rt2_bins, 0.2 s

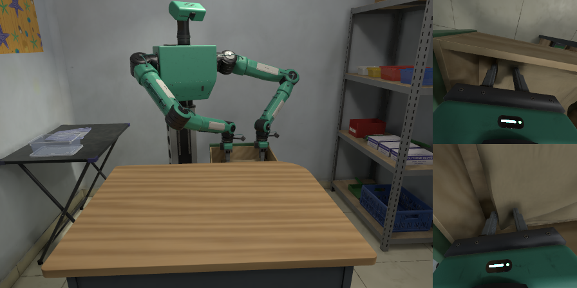R 239 185 688, 0 -1 -100, 95 -31 0, 37. L 307 374 692, 1 0 -100, 95 -32 1, 38. Base. Camera 1743 -446 1347, -89 33 -32, 36 93 -2

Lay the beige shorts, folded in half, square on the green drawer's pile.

0 128 128 140 128 128 128 160 128 128 140 127 128 128 168 128 128 128
